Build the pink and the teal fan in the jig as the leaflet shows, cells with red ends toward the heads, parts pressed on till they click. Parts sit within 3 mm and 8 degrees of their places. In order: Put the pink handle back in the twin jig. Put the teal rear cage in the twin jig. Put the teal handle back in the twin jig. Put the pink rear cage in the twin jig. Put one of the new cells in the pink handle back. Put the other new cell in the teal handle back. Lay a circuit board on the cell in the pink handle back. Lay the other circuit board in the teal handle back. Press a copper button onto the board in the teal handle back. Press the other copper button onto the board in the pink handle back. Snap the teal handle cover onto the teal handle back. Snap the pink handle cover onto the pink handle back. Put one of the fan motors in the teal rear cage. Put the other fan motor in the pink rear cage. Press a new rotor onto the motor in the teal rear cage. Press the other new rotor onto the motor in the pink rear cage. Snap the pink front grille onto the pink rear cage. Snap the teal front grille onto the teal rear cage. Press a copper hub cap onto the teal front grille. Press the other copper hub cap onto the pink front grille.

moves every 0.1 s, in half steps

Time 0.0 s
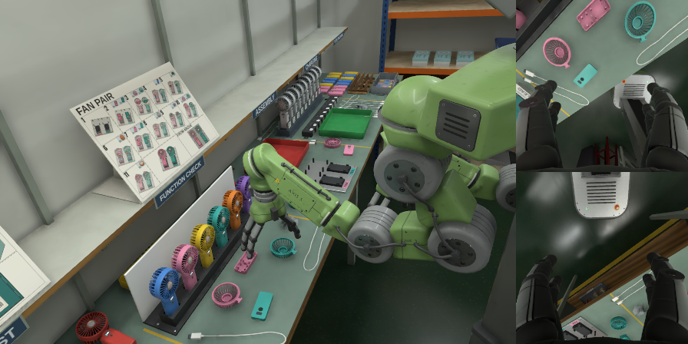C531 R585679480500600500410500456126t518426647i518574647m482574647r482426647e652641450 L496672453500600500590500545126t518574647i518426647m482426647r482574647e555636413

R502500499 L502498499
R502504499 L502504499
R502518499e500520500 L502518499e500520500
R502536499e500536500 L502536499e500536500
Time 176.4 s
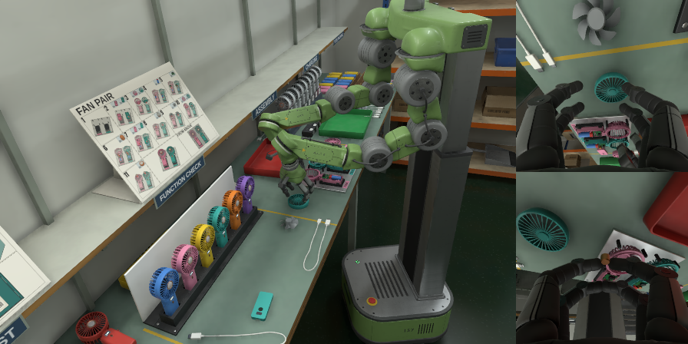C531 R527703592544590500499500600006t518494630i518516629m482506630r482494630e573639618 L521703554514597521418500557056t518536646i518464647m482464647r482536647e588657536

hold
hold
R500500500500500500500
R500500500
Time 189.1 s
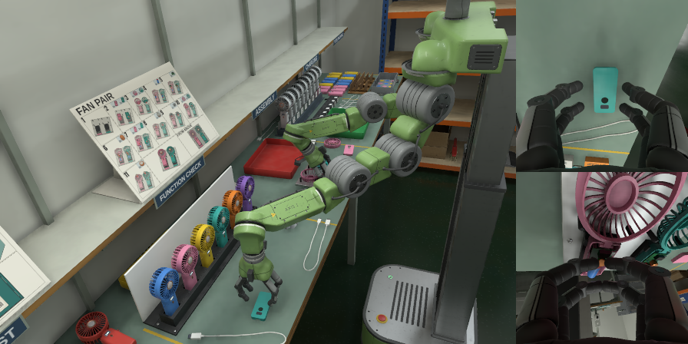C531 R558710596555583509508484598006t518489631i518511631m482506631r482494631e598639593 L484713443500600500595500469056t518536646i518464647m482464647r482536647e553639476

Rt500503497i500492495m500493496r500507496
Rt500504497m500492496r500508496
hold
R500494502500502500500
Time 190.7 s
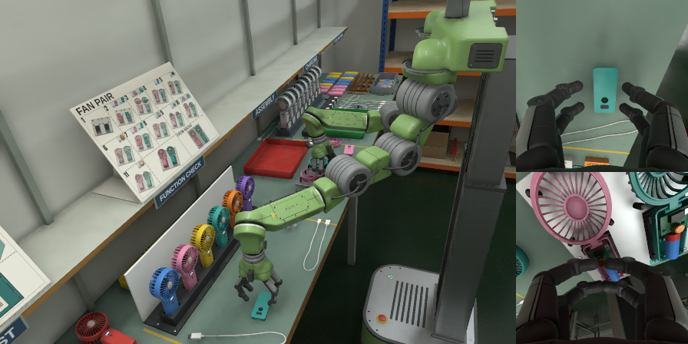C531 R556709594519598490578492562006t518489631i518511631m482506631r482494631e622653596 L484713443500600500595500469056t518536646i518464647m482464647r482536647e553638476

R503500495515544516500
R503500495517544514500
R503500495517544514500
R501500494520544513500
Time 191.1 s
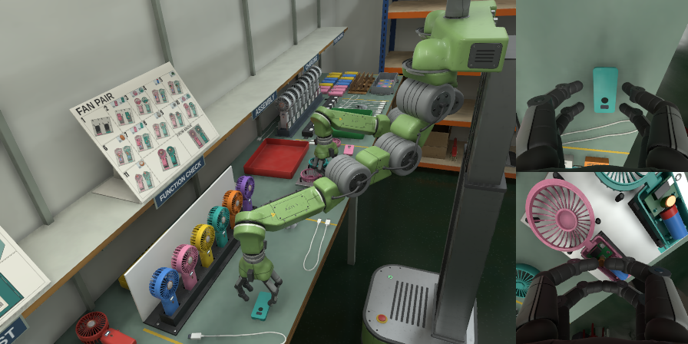C531 R556709593505600497594496534006t518489631i518511631m482506631r482494631e629659595 L484713443500600500595500469056t518536646i518464647m482464647r482536647e553638476

R501502494520544511500
R501502496517536508500
R503500497513528507500
R502500499507516504500
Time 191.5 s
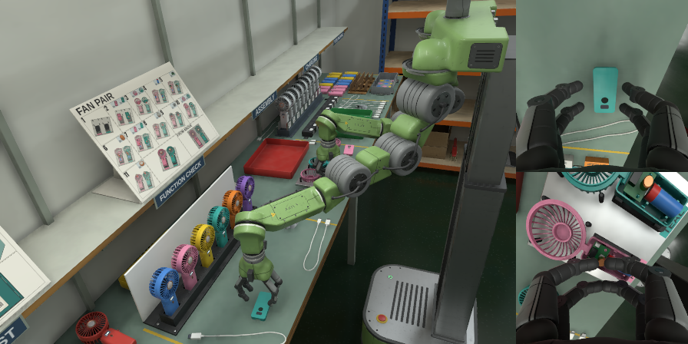C531 R556710592500600509600499508006t518489631i518511631m482506631r482494631e632662593 L484713443500600500595500469056t518536646i518464647m482464647r482536647e553638476

hold
hold
hold
R501506502
R501514504
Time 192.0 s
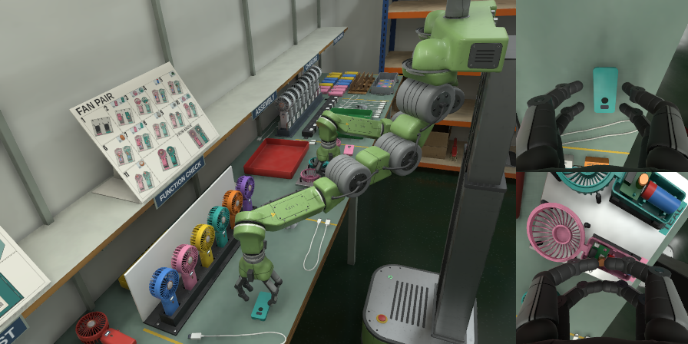C531 R556710592500599510600500505006t518489631i518511631m482506631r482494631e632662593 L484713443500600500595500469056t518536646i518464647m482464647r482536647e553638476

R503518505498500500500
R503514503
R502508500
hold
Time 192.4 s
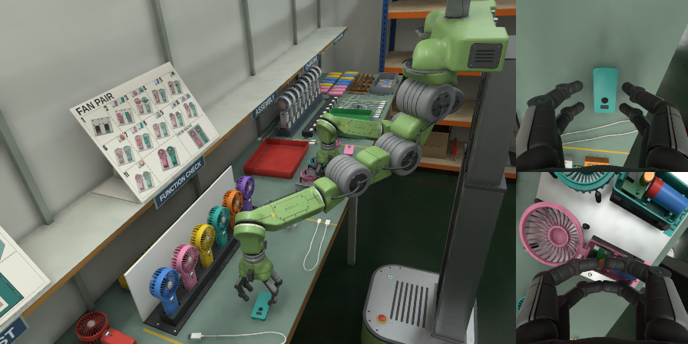C531 R556713593500600509600500505006t518489630i518511631m482506631r482494631e632663593 L484713443500600500595500469056t518536646i518464647m482464647r482536647e553638476

hold
hold
Rt500508496i500486492m500487492r500513492
R504504501t500513492i500479485m500480485r500520485
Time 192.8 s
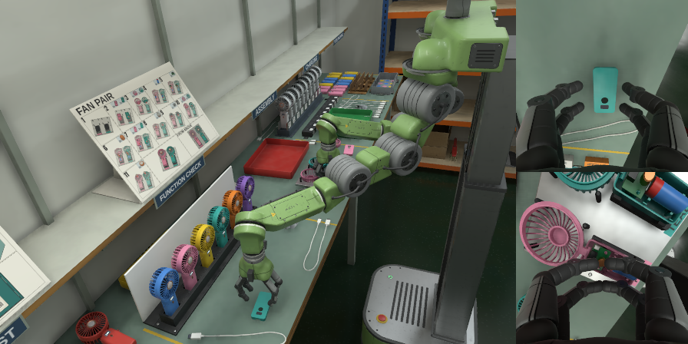C531 R556713593500600509600500505006t518489630i518511630m482506631r482494631e632663593 L484713443500600500595500469056t518536646i518464647m482464647r482536647e553638476

R506510501t500516490i500475481m500476481r500524481
R508516502
R510524502
R510530502
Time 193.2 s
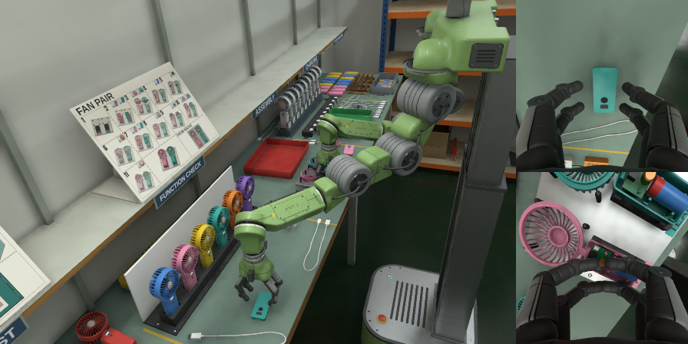C531 R556714593498599510600501505006t518489629i518512630m482505630r482495630e632664593 L484713443500600500595500469056t518536646i518464647m482464647r482536647e553638476

R510530502t500516489i500475483
hold
R510528502
hold
R510524502t500512494i500480490m500481487r500518487
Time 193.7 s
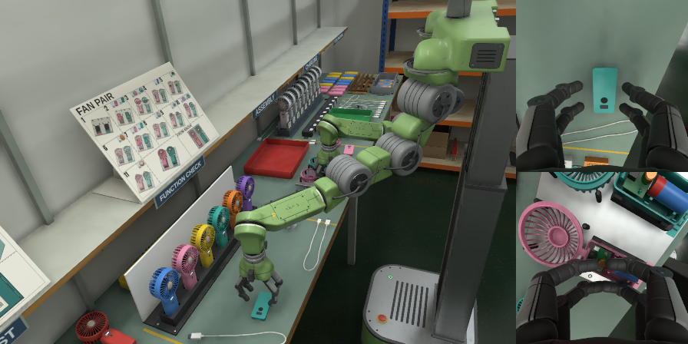C531 R556714593498599511600501505007t518489628i518512628m482505630r482495630e632664593 L484713443500600500595500469056t518536646i518464647m482464647r482536647e553638476

R508512502t500504498i500492497m500493496r500507496 L502494499
R504500501t500499500i500499500m500500501r500500501 L506490493
R502498500t500499500i500501500m500501500r500499500 L506494491500498500500
Rt500498500i500502500m500501499r500499499 L506502491
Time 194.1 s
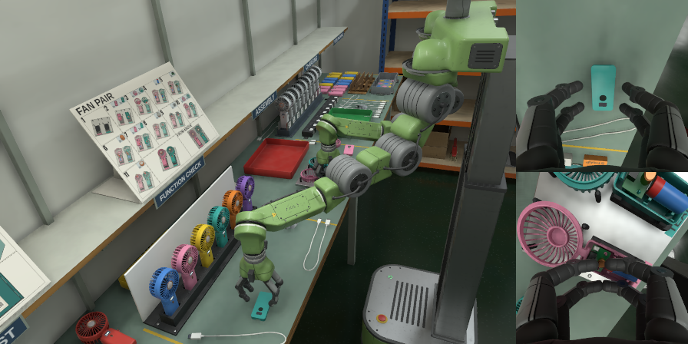C531 R556714593500600510600500505007t518488628i518512628m482507632r482494631e632664593 L484712442500600500595500470056t518536646i518464647m482464647r482536647e553638476

Rt500497500i500503501m500502499r500498499
Rt500496500i500505501m500503499r500497499
Rt500498501i500504501m500507500r500493500
R502496500t500499502i500502501m500508500r500492500
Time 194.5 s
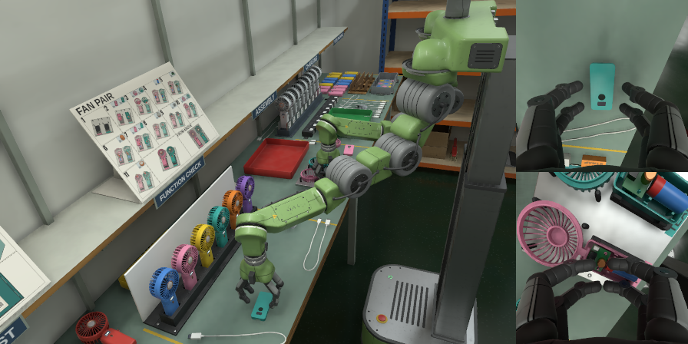C531 R556714593500600509600500505015t518485628i518516629m482510630r482490630e632664593 L485712441500600500595500470056t518536646i518464647m482464647r482536647e553638475

R501486502i500500501
R503472507500502500500t500499501i500500501m500504500r500496500
R502464525500508500500t500494500i500505500m500507500r500493500
R503462550500514500500t500494500i500506500
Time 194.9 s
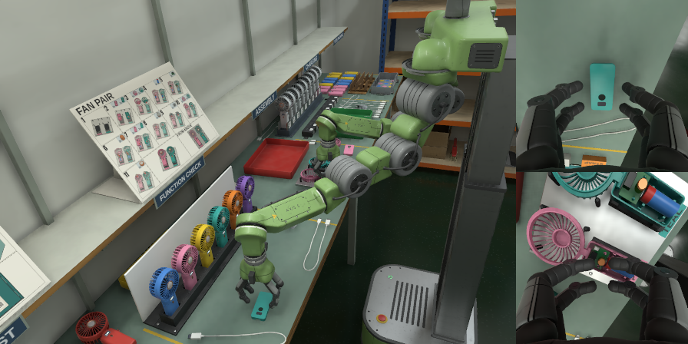C531 R556709595500600509600500503018t518483630i518517630m482517631r482483630e631662594 L485713441500600500595500470056t518536646i518464647m482464647r482536647e553638475

R503472585502524500500
R507484612502532500500
R512492626502538500500
R519494630502538500500
